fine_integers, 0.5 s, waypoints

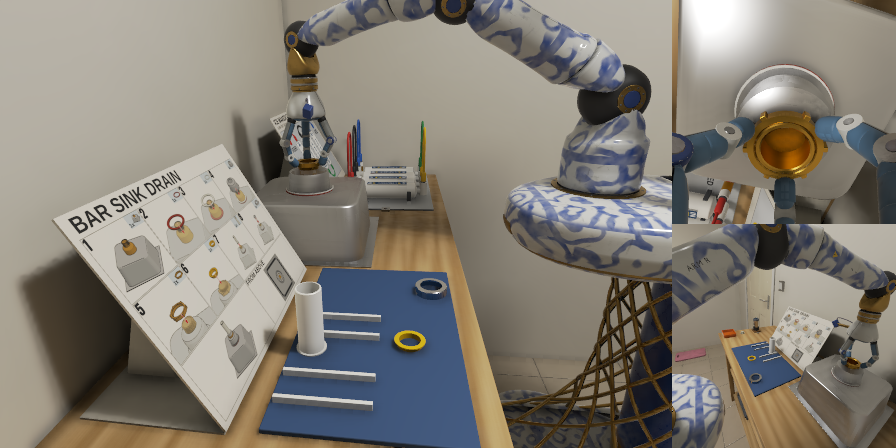R 649 -82 998, 0 0 -100, 97 -25 0, 54, tips 0 -34 147, 31 18 146, -31 19 146. Base. Camera 433 873 1202, 15 -92 -35, -99 -15 -4
64886,-8210,99839,24808,19238,-6,5424,0,-3381,14670,3058,1759,14631,-3102,1880,14616,0,0,0

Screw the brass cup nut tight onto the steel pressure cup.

65049,-8171,99698,31331,2326,84,3941,0,-2488,14442,1961,1120,14315,-1961,1106,14253,4,6,0
